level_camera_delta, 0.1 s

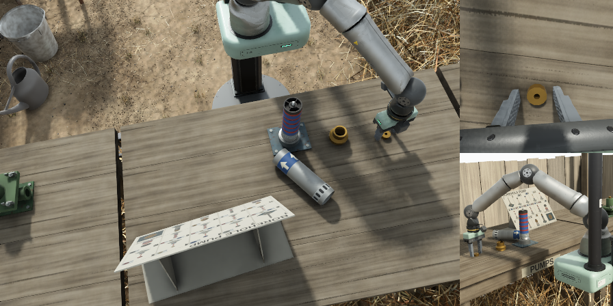R 409 1106 608, 0 100 0, 93 0 37, 48. Base. Camera 1124, -7 89 45, 100 8 0

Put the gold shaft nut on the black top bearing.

R500503499500500500500 B500500500
